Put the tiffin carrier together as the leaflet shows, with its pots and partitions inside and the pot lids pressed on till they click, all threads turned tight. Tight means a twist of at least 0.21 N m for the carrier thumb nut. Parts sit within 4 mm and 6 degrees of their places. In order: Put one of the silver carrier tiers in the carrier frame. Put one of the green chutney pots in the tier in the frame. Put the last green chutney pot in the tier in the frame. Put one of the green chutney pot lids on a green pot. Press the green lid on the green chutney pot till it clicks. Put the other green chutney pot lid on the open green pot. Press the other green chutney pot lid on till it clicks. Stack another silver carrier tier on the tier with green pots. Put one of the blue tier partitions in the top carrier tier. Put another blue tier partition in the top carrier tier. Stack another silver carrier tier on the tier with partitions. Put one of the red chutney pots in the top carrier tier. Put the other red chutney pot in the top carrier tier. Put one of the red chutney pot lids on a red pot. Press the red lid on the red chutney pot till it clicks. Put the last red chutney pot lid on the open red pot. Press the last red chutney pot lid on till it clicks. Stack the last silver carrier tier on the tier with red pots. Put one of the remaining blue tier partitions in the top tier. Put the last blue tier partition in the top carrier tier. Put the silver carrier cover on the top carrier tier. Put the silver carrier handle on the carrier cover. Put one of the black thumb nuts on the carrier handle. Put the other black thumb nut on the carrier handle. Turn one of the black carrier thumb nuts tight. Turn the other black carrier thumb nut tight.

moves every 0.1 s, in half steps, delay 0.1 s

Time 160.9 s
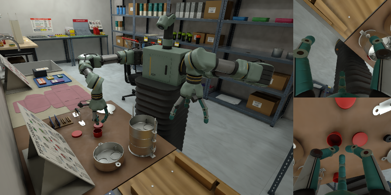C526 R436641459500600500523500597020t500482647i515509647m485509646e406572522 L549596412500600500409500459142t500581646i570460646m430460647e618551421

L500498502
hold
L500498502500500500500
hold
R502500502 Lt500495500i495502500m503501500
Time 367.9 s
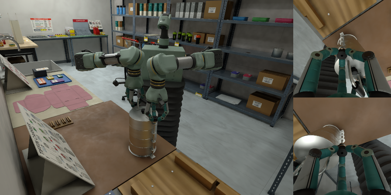C526 R487602446500600500522500598021t500481646i516509646m484509646e423556470 L513602413500600500421500439022t500518646i516490646m483490646e575543447

R502496502500524500500 L502496500498572500500
R502496502500528500500i485493492 L502496502498588500500
R502496502500530500500 L501496504500594500500t500489495i486512492m518506492
R502496502500532500500t500512494i482493490m516489490 L501496504500596500500t500487494i486515491m522505490
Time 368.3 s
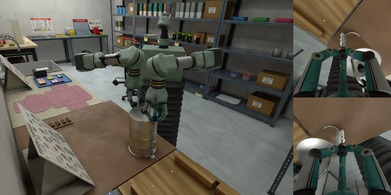C526 R487602446500600500535500594021t500481646i517508646m485511646e423557470 L513602412500600500403500477021t500518646i512489646m479495646e575541447

R502496502500532500500t500514494i479493489m518486489 L501496506500598500500t500486493i486516490m526503488
R502496502498532500500t500515493i476492487m519484487 L503496507500598500500t500485492i487516489m529502486
R502496502498526502500i476494487 L503496507500582500500i488517489m528501487
Ri475495487m518482487 L505496507500554500500m529501487
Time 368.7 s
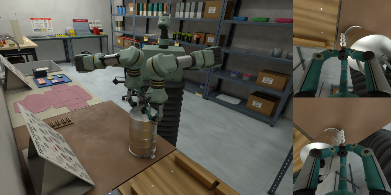C526 R487602446500600500550500586020t500483645i518506646m487513646e423559470 L513602412500600500404500529021t500517646i511489645m478496646e574540448

Ri474496487m517481487
R501496504500504500500 Li489518490m530499487
Ri474497487m516480487
Lt499485493i490519490m530498487
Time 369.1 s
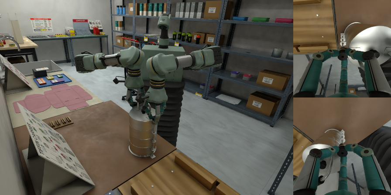C526 R487602446500600500553500585020t500483646i518506646m487513646e423559470 L513602412500600500408500539020t500517645i511490645m479495646e574540448

Rt500510495i481494491m514488491 Lt499489495i489511493m524502490
R502494502t500504499i493499498m504494498 Lt500496499i497505498m508501498
Rt500499500i501500500m499500500 L505494505t500501500i500499500m499500500
Rt500498500i502502500m498501500 Lt500502500i502499500m498499500
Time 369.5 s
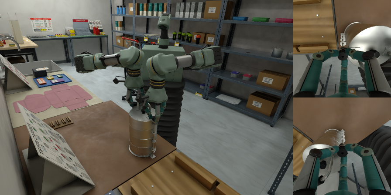C526 R487602446500600500553500585023t500482646i519506647m486514647e423559470 L513602412500600500408500540023t500518646i512489646m477496647e574540448

R502496502500494500500t500497500i502502500m497501500 L503496505500494500500t500503500i503499500m498497500
R504496503500460500500t500496500i503502500m497501500 L503496505500466500500t500503499i503499499m498497499
R504498503500428500500 L503498505500432500500m499498500
R504500503500430502500i502502500m497500500 L503498505500404500500m499500500
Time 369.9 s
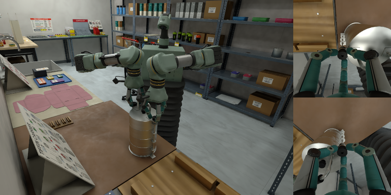C526 R487602446500600500539500592030t500477646i522508647m483515647e423557470 L513602413500600500403500526029t500522646i515487645m475493646e575540448

R502498502500456500500t500499500i500503500m497499500 L503500505500392500500
Rt500499500i499503500m497498500 L503500505500390500500e501522494
R502496502500496500500t500499500i499503500m497498500 L503500505500396500500
L503500505500424500500
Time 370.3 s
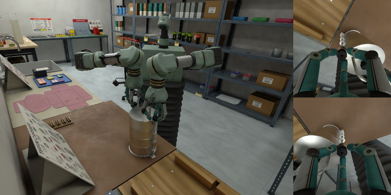C526 R487602446500600500521500598032t500476646i522511647m480513647e422556470 L513602413500600500406500467030t500523645i516487645m475494646e575542447

R504498503t500499501
Li499500500
Rt500499500
hold
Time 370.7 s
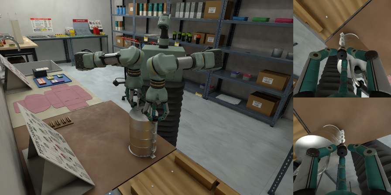C526 R487602446500600500521500598034t500475646i522512647m478513647e423556470 L513602413500600500413500450031t500523645i517487646m475494646e575543447

hold
Rt500505500i495498500m504497500 Lt500495501i503501501m508496500
Rt500510500 Lt500493501i504501501
Rt500504500i495497500m504497500 Lt500497501m507498500
Rt500499500i495497500m505497500 Lt500502500m505501500
Rt500498500i499499500 Lm504502500
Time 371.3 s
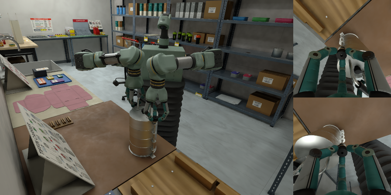C526 R487602446500600500521500598025t500480647i518510647m482510647e423556470 L513602413500600500413500450026t500519647i520488646m482490647e575543447

Rt500506498i495497497m504498498 Lt500493498i493504498m507503497
Rt500513495i487492492m512493493 Lt500487495i487508494m512506493
Rt500515494i483491491m515492491 Lt500486495i486508493m513507492
R502498502500506500500m515492491 L504496501500510502500i487508493m514508492
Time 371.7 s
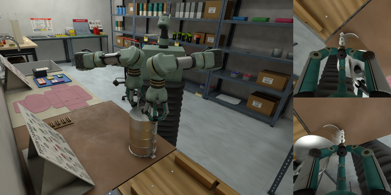C526 R487602446500600500521500598022t500481646i516509646m483509646e423556470 L513602413500600500413500450022t500518646i517489646m484491646e575543447

R502496502500514500500t500512495i485492492e503512496 L506496501500530502500
R502496502500522500500 L506496501500550502500
R502496502500528500500m515491492 L506496501500564500500t500487494i486509493m517509491
R502496502500530500500t500512494i483492491m516490491 L504496501500568500500t500485492i485511491m520508489
